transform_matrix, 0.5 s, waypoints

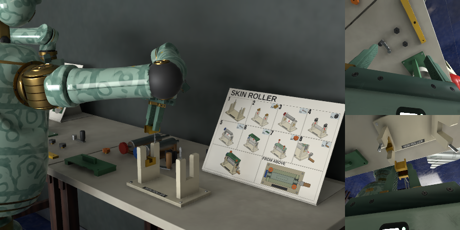R 395 -299 196, -27 2 -96, -6 -100 -1, 23. L 400 298 233, 0 -1 -100, -71 70 -1, 110. Base. Camera -495 -1299 547, 68 70 -23, 71 -70 -1
right matrix: 0.962 -0.061 -0.268 0.395 -0.057 -0.998 0.022 -0.299 -0.269 -0.005 -0.963 0.196; gripper: 0.023
left matrix: -0.705 -0.709 0.001 0.400 -0.709 0.705 -0.014 0.298 0.009 -0.010 -1.000 0.233; gripper: 0.110
base: 0.000 0.000 0.000

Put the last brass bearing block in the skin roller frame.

right matrix: 0.962 0.004 -0.274 0.412 0.002 -1.000 -0.006 -0.421 -0.274 0.005 -0.962 0.194; gripper: 0.000
left matrix: -0.705 -0.709 0.001 0.400 -0.709 0.705 -0.013 0.298 0.009 -0.009 -1.000 0.233
